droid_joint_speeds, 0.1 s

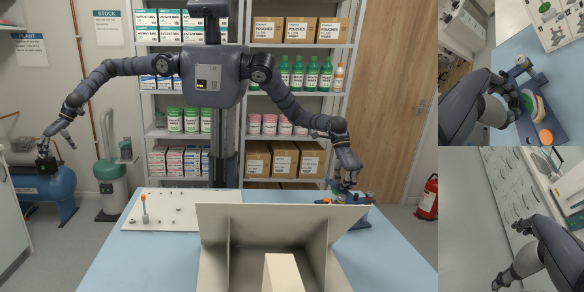R joints -5 86 -17 101 -131 43 -123, 475 -541 185, 0 0 -100, 91 -42 0, 96, tips 15 -12 123, 21 106 124, 4 106 125, -13 107 122, -28 104 102. L joints -37 27 51 113 43 -65 4, 266 589 134, -1 -1 -100, -85 -53 1, 17, tips 15 -31 124, 24 -63 125, 6 -62 124, -10 -43 56, -22 -41 51. Torso joints 920. Base. Camera 1217 436 615, -88 -30 -37, -33 94 1

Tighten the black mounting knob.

[-0.01, 0.02, 0.00, 0.01, 0.00, -0.01, 0.02, 0.00, 0.000, 0.000, 0.000, 0.000, 0.000, 0.000, 0.000, 0.000, 0.000, 0.000, 0.000, 0.000, 0.000, 0.000, 0.000, -0.04, 0.01, 0.03, -0.01, 0.10, 0.04, -0.10, 0.98, 0.000, 0.000, 0.000, 0.000, 0.000, 0.000, 0.000, 0.000, 0.000, 0.000, 0.000, 0.000, 0.000, 0.000, 0.000, 0.000, 0.000, 0.000, 0.00]
